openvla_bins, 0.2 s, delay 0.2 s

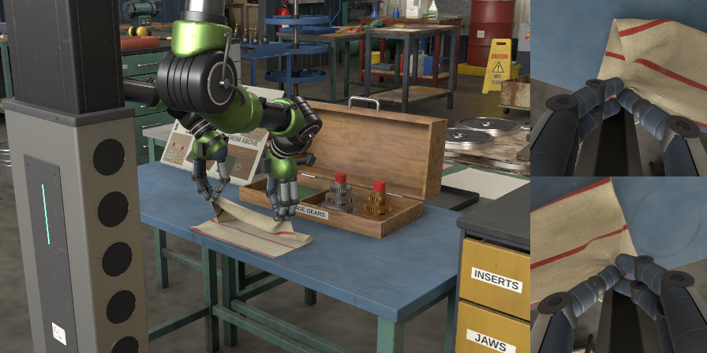R 35 83 1518, 1 96 29, 52 24 -82, 0, tips 0 -7 146, 12 6 148, -12 0 145. L -130 40 1668, 1 96 28, 87 13 -47, 0, tips 0 8 146, 12 -4 148, -12 -4 147. Base. Camera 600, -1 -96 -29

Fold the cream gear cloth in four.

120 144 124 128 128 128 0 128 128 128 128 128 128 128 128 128 120 144 125 128 126 128 0 128 128 128 128 128 128 128 128 128 128 128 128
